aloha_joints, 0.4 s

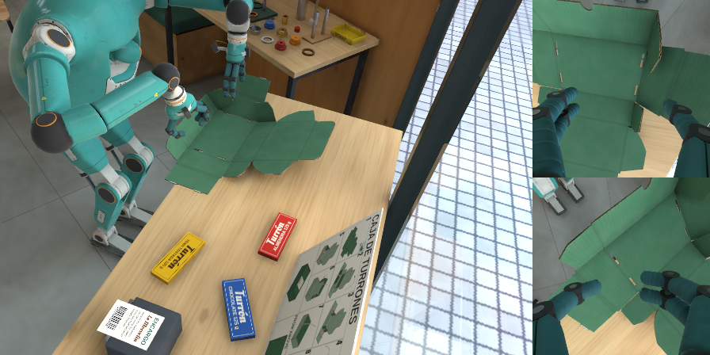R joints 79 74 -43 123 92 -77 10, 456 -149 113, 12 36 -93, 54 76 36, 45, tips 0 -33 134, 12 30 130, -12 29 131. L joints 99 51 -52 104 87 -99 -14, 505 76 150, 8 -12 -99, -5 99 -13, 111, tips 0 64 146, 12 -63 147, -12 -63 147. Torso joints 395. Base. Camera 932 -1085 959, -17 69 -70, 94 33 10
[1.735, 0.888, -0.900, 1.808, 1.517, -1.724, -0.246, 0.88, 0.000, 0.064, 0.146, 0.012, -0.063, 0.147, -0.012, -0.063, 0.147, 1.386, 1.295, -0.756, 2.147, 1.604, -1.344, 0.181, 0.36, 0.000, -0.033, 0.134, 0.012, 0.030, 0.130, -0.012, 0.029, 0.131, 0.395, 0.000, 0.000, 0.000]

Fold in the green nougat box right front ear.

[1.727, 0.683, -1.074, 1.677, 1.315, -1.694, -0.273, 0.87, 0.000, 0.064, 0.145, 0.012, -0.064, 0.147, -0.012, -0.064, 0.147, 1.053, 1.573, -0.630, 2.294, 1.674, -0.996, 0.238, 0.35, 0.000, -0.032, 0.130, 0.012, 0.031, 0.130, -0.012, 0.031, 0.130, 0.395, 0.000, 0.000, 0.000]
